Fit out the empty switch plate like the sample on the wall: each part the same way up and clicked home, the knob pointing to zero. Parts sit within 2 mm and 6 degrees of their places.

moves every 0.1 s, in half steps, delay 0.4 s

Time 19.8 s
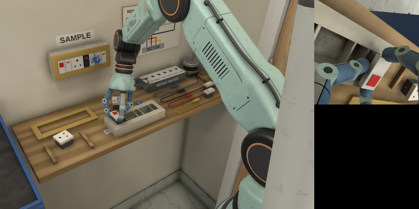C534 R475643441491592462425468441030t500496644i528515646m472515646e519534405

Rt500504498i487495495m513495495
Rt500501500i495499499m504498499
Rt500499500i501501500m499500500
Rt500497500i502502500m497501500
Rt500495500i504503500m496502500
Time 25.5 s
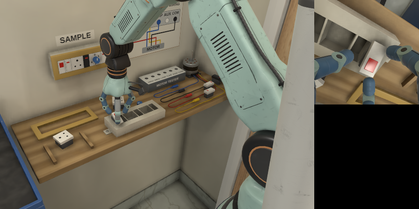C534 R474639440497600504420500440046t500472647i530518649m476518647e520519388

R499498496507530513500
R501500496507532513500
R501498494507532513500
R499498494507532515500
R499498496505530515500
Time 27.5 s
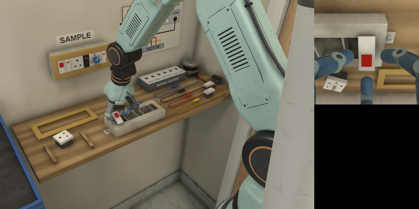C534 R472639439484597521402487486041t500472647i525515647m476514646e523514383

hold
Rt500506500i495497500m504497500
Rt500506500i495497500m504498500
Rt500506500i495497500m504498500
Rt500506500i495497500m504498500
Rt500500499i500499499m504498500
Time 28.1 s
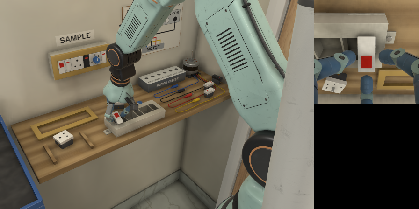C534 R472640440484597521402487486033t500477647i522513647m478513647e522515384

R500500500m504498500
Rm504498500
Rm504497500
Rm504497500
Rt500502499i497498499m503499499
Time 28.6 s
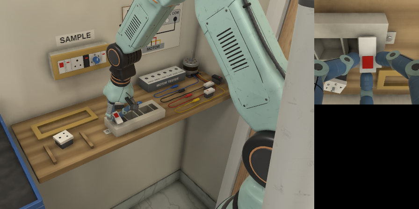C534 R472639440484597521402487486023t500481648i518511648m483510647e522515384

Rt500507497i492495496m508496495
Rt500510496i488493494m512494493
hold
Ri489493495
hold
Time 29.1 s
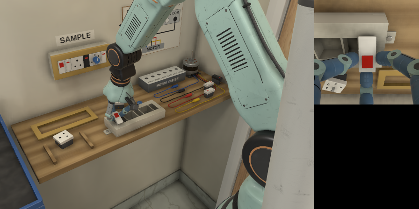C534 R472639440484597521402487486022t500480647i519511647m487507647e522515384

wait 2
R502490498
R503480495
R503476497495500497500
R500482500491500494500
R495492507483500487500
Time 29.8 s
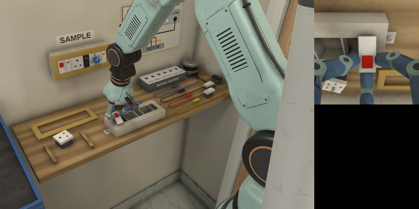C534 R472639440484597521402487486018t500482646i517510646m488507646e522515384

R494500511476500483500
R492504512473502481500
R492504512471502480500
R492504512472500482500i490493495m509494495
R492506512472500482500t500509496i489492494m510494494
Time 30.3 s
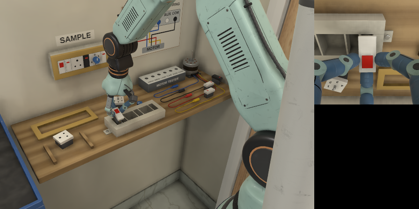C534 R472635440493599509401494487018t500482646i517510646m488507646e521516386

R494506509476500483500t500508497i490493495
R495504507481500488500t500509496i489492494
R499502504491500494500t500508496i490493495m509495495
hold
R500500500
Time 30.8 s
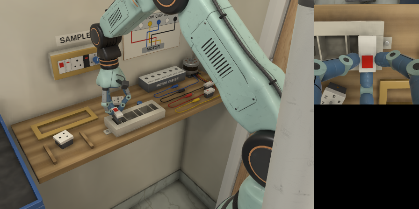C534 R471636442509599485401507488018t500482646i517510646m488507646e515527395

hold
hold
R498506500503500503500
R496510499505502505500
R498512498
R500510500
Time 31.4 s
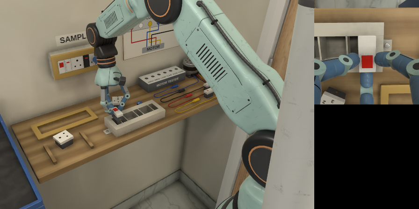C534 R470637442513597479401511487018t500482646i518510646m489507646e512533398

R498510502
R498508502
R500508500t500509497i489493495m509494495
R500510500t500510496i487492494m510494494
R500508500t500512495i486491493m512493493
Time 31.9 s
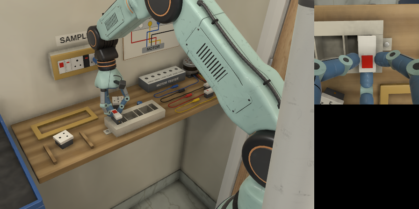C534 R470639442511598481401509488018t500482646i518510646m489507646e512533398

Rt500509496i490493495m508495495
Ri489493495
Ri490493495
Rt500507498i492495497m506497497
Rt500502499i497498499m502499499
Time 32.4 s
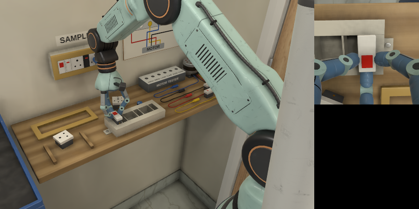C534 R470641442511598481401509488018t500482646i518509646m489506645e512534399

Rt500499500i501500500m499500500
Rt500497500i503501500m497501500
Rt500495500i504502500m496502500
R500502500t500492500i507504500m489507500
Rt500494500i505503500
Rt500497500i501502500m493505501
R500498500
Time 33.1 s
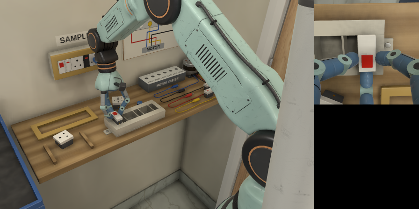C534 R470641442511598481401509488022t500480646i519510646m487507646e512534399

R500490500i499500500
R500482500t500505500i496497500m504497500
R500474500i492495500
R500472500502500502500t500505500i496498500m504497500
R501484496506510501500t500505500i496498500m504497500
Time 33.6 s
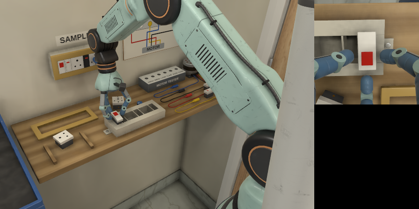C534 R470641442511598481401509488038t500473646i524514646m477513646e512534399

R500494492511522502500t500505500i497498500m504498500
R502500489513526503500t500503499i495497498m504498498
R502500489515526505500t500501500i498499500m502499500
R501500487513526505500t500504499i495497498m506497498
R501500487513528505500t500499501i501501501m499501501
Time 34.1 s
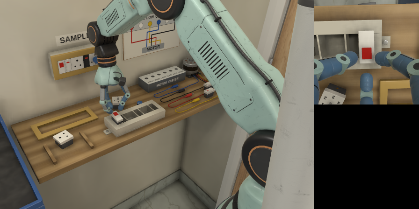C534 R470635442510598483401508491026t500479646i518511646m481510647e514530396

R502500489513528505500t500500501i501501501m499501501
R502500491513526505500
R502500489511526506500
R502502489509526506500
R501510494507516505500
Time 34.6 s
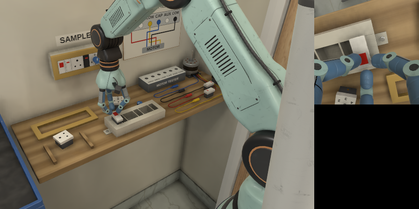C534 R470636439503600494402504517015t500483646i513508645m487508646e517523391

R500522498
R498528500
R500530500
R502528500t500499500
R500532498t500499500m500499500
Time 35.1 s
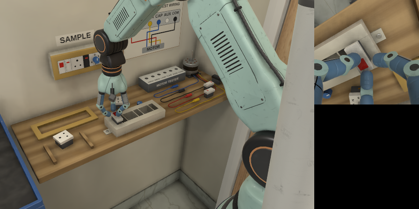C534 R471636437497600504408496539019t500482647i515509647m485509647e519519387

R500524498
Rm500497499
Rt500497502
Ri499499499m501497499
R500518498t500499501i496497498m504496498
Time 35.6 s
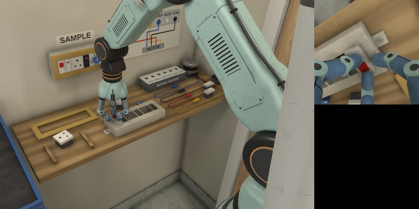C534 R471641438497600505408496539019t500484645i515509647m484511647e517521388

R502500502t500497501i499499499m501497499
R511480506500496502500t500492501i506503500m496500500
R538464523507486503500t500489501i510506501m493502500
R566460539513478503500t500492501i509506501m493504501
R582476550515474503500
R590488556516472501500
R590494556516472499500i501500500
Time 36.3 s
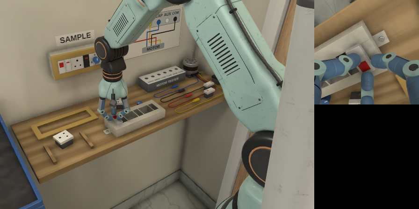C534 R471640438497600504407496537020t500481646i514508645m484510646e518520388

R590494558518472498500
R590496556518472498500
R590496556518472496500
R592496558513470495500
R590498558509472494500
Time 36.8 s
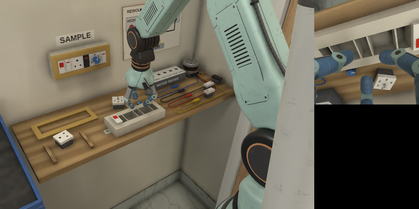C534 R493634452492598517401490513038t500473647i523514646m477513647e530513388

R591500560502472491500
R591502560497472488500
R591504560491470486500
R591506560487470486500
R591506560485472487500
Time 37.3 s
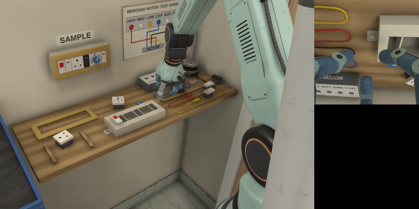C534 R517632469489596527401493486038t500473647i523513646m477513647e541512392

R591506560485472489500
R589506561485472489500
R588508559483472489500
R576516551486476493500
R562524540489480494500
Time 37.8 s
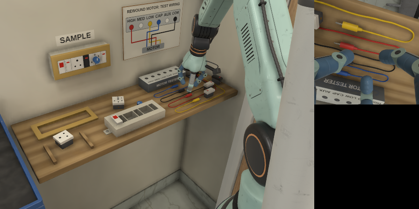C534 R542633485493598516409501459038t500473647i523513646m477513647e550520406

R540532526493486495500
R517534515
R505522505
hold
R500500498500500500500
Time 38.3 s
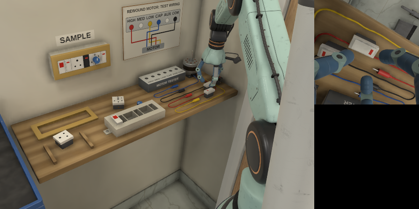C534 R563637499499600501421500438038t500473647i523513646m477513647e559536421

hold
hold
R500510502500498500500
R500520502
R500524502
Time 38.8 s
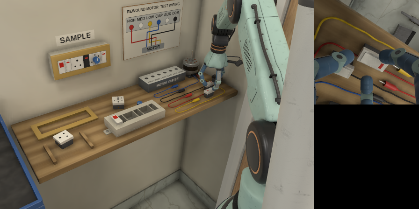C534 R566642501500600500423500436038t500473647i523513646m477513647e560540423

R500522500
R500514500
hold
hold
Rt500505500i496498500m505497500
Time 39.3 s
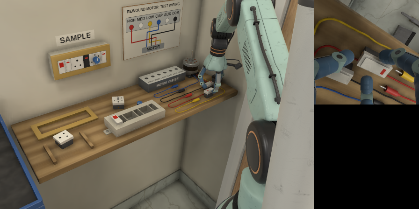C534 R566646501500600500424500436038t500473647i523513646m477513647e561542425

hold
Rt500505500i496498500m505497500
Rt500505500i496498500m505497500
Rt500505500i496498500m505497500
Rt500505500i496498500m505497500
Rt500505500i501500500m501500499
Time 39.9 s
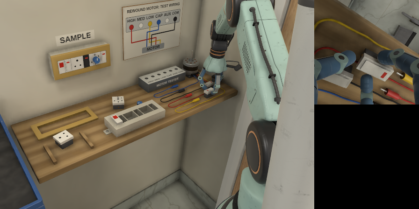C534 R566647501500600500424500436031t500476647i521512646m480512647e561543425

Rt500503498i495497498m506497497
Rt500508496i488493494m512493493
Rt500511494i481490490m518490490
hold
hold
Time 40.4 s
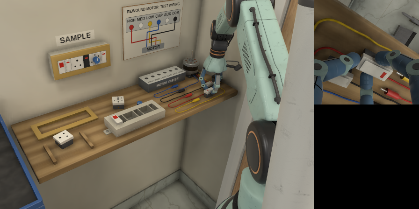C534 R566647501500600500424500436023t500482647i519511647m483509648e561543425

R500478500
R498454498
R491434494500506500500i483492491m517493491
R478430484500512500500
R457446470500524500500
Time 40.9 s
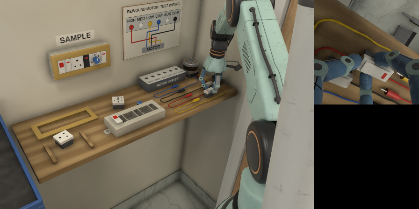C534 R566647501500600500424500436019t500484646i517509646m485508646e561543425

R438472458498532500500
R431490453498536500500
R431496453500538500500
R430498451498538500500
R430500451498536500500
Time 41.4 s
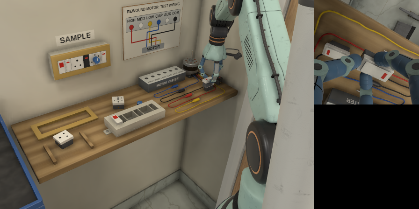C534 R561632498500600500418500443019t500484646i517509646m485508646e558533418

R433500453498536500500
R432500451498538500500
R430500451498538502500i482493491m518494491
R431500453500536502500
R431500453498536500500
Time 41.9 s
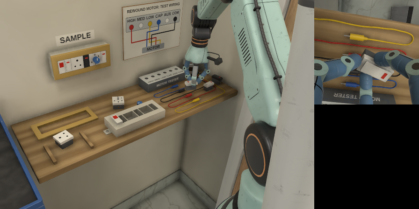C534 R542631484500600500403500475019t500484646i517509646m485508646e549524410

R430500451498538500500
R432500451498538500500
R433498453498536502500
R430500451498536502500
R431500453498536500500
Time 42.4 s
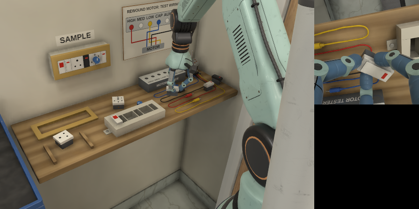C534 R523631471499600499400499509019t500484646i517510646m485508646e541519402

R431500453498538500500
R433500453498538500500
R430500451498538500500
R431500453498536502500
R433502455498536502500
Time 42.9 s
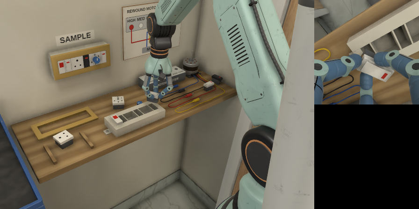C534 R505631458498600499410499543019t500484646i517510646m485508646e534516395

R437506456498534500500
R454516467500524500500
R471522480500516502500i481493490m519495491
R486516491
hold
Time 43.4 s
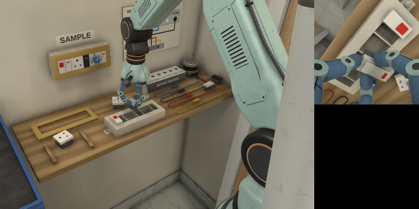C534 R486631445497600498430499572019t500484646i517510646m485508646e527515389

hold
hold
R502504500502500500500
R504508499506502499500
R504514499t500509496i481494491m518494491
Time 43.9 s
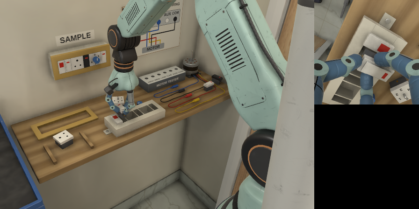C534 R479634440497600498440499580019t500485645i517510646m485509646e523517388

R502518498
R500516500
R500512500
R502508500
R502508500
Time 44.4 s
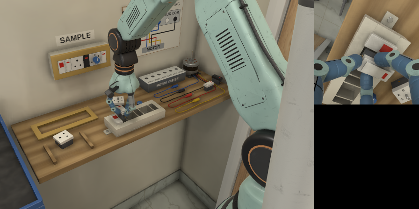C534 R479637440497600501441497581019t500485645i517510646m485509646e523517388

R500508500
R498508500
R500506500
hold
R500502500500500498500
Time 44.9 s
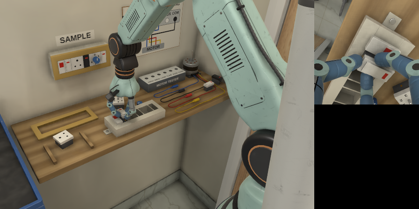C534 R480640440497600501441497581019t500485645i517511646m485509646e522518389

hold
Rt500507496i481493490m519495491
Rt500506497i485495493m514495493
Rt500502499i495498498m505499498
Rt500499500i501501500m499501500
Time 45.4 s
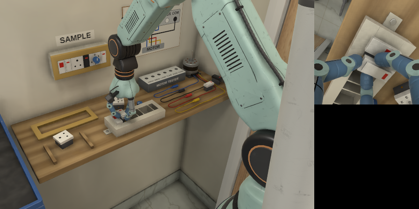C534 R480640440498600501441498581019t500485645i517511646m485509646e521519390

Rt500497500i503502500m498501500
Rt500495500i504502500m496502500
Rt500492501i505503500m494504500
Rt500493501i505502500m495503500
Ri504502500
R500498500m499500500
R500492500t500499500i500500501
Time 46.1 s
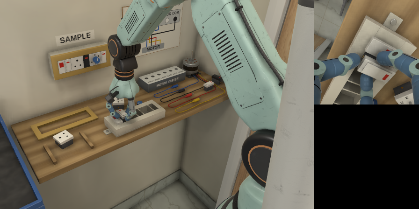C534 R480641440498600501441498581027t500481646i520512646m481511647e521519390

R500486500t500505500i495497500m504497500
R500480500t500505500i491494500
R500476502500502500500t500505500i495497500m505498500
R499484504500514500500t500504500i495497500m505498500
R498494509500526498500t500502500i497499499m504498499
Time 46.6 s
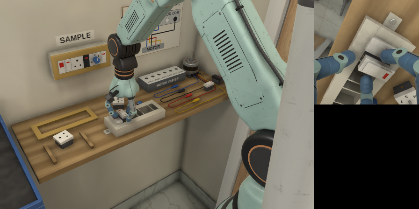C534 R480640440498600501441498581037t500475646i525514647m477513647e522519389

R498500511498532498500t500506497i491495496m508495496
R500502510498534498500t500501500i499499500m501499500
R500500510500534498500t500499501
R498500511500534498500m497502502
R498500511500534498500
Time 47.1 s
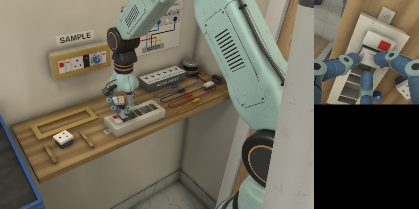C534 R479636441499600501452499588021t500482646i516509646m484509646e523517388

R500502508500532500500
R499510504500520500500
R500520502
R500524500
R500526500
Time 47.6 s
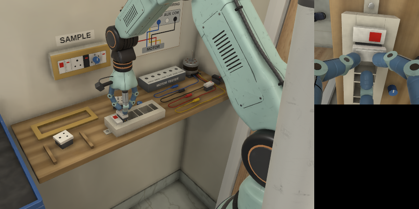C534 R479636444500600500485500599019t500482647i515509646m485509647e522519391

R500528500
R500532500i500501501
R500524500
Ri501501501
hold
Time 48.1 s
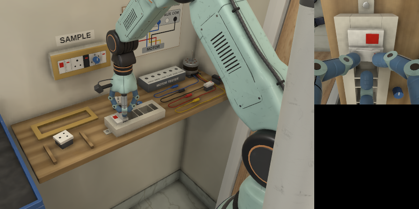C534 R479640444500600500488500599019t500482647i515508646m485509647e521521392

Ri501501502
R500518502t500491501i508505502m494503500
R496504499502498500500t500477501i520512502m483509500
R489484494502494502500t500468500i529517501m480511500
R472468484508486509500t500469500i530517500
R457464472513480514500t500492500i511506499m492505500
R448472466518476517500t500504501i498499500
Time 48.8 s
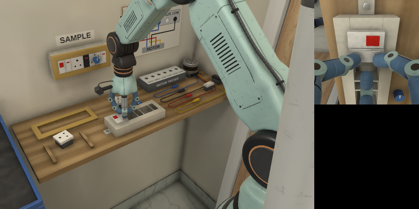C534 R479641444499600500488500599020t500482645i515509645m484510647e520522393

R446486469518476517500t500508501i493496500
R442492467517474513500t500505500
R435496463514472509500
R428498460511470504500
R424500459505468497500
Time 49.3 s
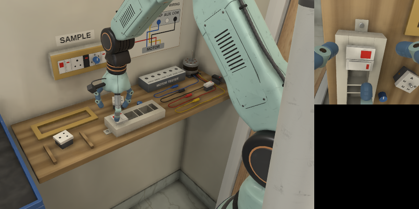C534 R470634439490599508475490596074t500453647i542524646m464520647e522516385

R428502462497470488500
R433506465492472483500
R436508469490474482500
R443512471488476482500
R449522474488478482500
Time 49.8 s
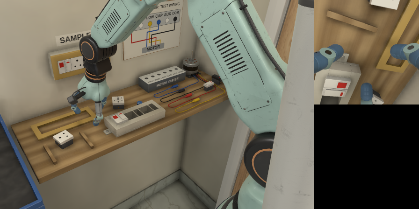C534 R452633429482597515451478584068t500458647i537521646m464521647e516516379

R459530478489482486500
R470536486492488491500
R486534493497494497500
R496522499
R500508500500500500500
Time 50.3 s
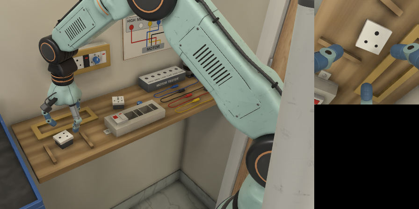C534 R436636420496600503430495571068t500458647i537521646m464521647e503528380

hold
hold
R501508496
R501514494
R501518496
